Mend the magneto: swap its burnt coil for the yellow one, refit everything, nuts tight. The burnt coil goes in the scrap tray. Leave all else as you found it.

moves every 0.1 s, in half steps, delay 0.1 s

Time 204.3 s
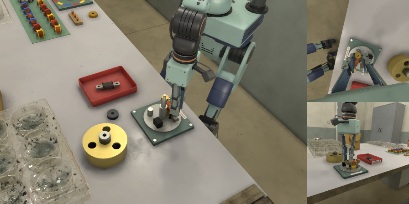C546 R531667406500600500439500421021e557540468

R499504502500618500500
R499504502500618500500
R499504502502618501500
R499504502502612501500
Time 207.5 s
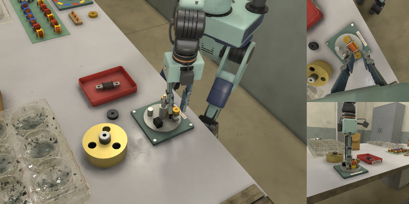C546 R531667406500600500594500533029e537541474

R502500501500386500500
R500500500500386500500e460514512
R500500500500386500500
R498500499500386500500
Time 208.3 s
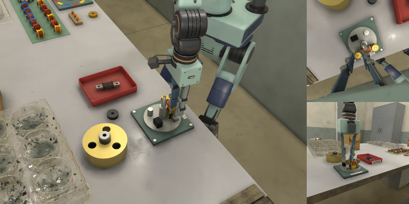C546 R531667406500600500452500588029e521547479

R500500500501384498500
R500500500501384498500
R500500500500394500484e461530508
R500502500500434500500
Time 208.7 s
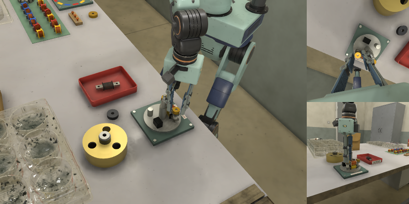C546 R531667406500600500401500510028e511555481

R500502500500476500500
R500500500
hold
hold
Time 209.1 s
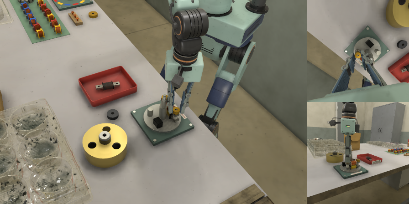C546 R531667406500600500400500499022e510556481

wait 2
R500500500500550500500
R500502500500598500500
R500502500500614500500
R500500500500616500500
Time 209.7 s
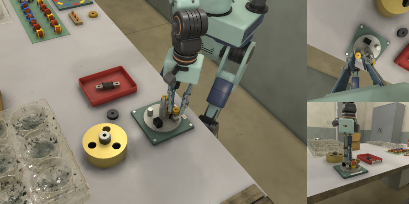C546 R531667406500600500406500535022e513553480

R500500500500614500500
R500500500499614502500
R500500500499618502500
R500500500500616500500
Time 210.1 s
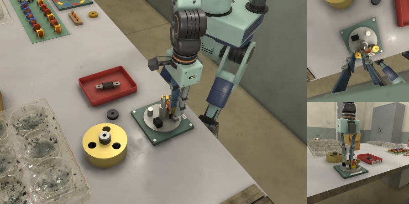C546 R531667406500600500476500597022e523546478

R500500500500616500500
R500500500499616502500
R500500500499614502500
R500500500500618500500
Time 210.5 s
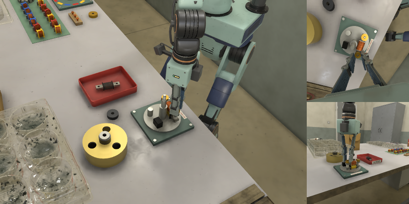C546 R531667406500600500550500587022e530543476

R500500500500616500500
R500500500499616502500
R500500500499616502500
R500500500500616500500
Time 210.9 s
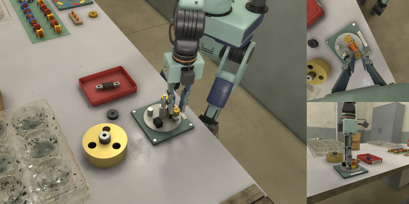C546 R531667406500600500600500505022e540540473

R500500500500616500500
R500500500502618501500
R500500500502614501500e527500491
R500502500499616502500
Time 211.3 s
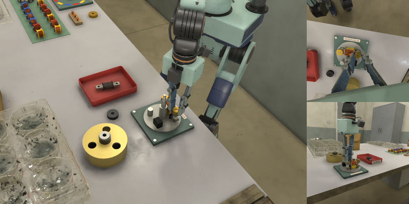C546 R531667406501600500576499435022e545540472

R500502500499614502500
R500502500502616501500
R500502500500616500500
R499502502500616500500
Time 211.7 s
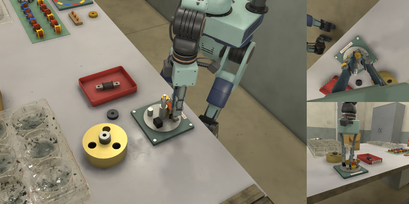C546 R530667406501600500488500401022e553540469

R499502502502616501500
R500502500502616501500
R500502500502618501500
R499502502502616501500
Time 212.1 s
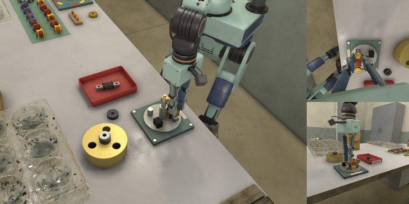C546 R530667406500600500416500446022e561541467

R499502502502616501500
R499502502500610500500
R500502500500568500500
hold
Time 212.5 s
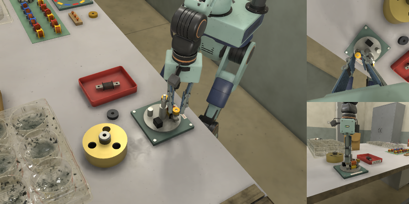C546 R530667406500600499403500524022e567542464

hold
hold
R500502500502500501510
R500502500502500501507
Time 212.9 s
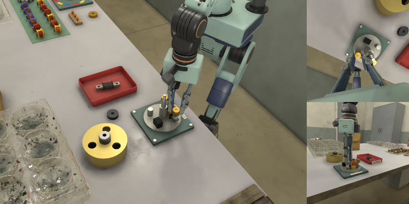C546 R530667406500600500404500528022e567542464

R499502502500498500500
hold
hold
R501500498
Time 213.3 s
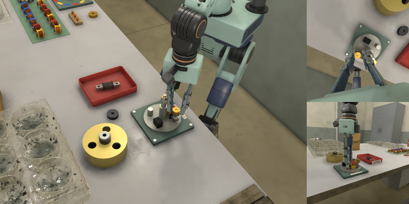C546 R530668407500600500404500528029e567542464

R501500498500472500500
R500498500500426500500
R500498500500396500500
R500498500500388500500
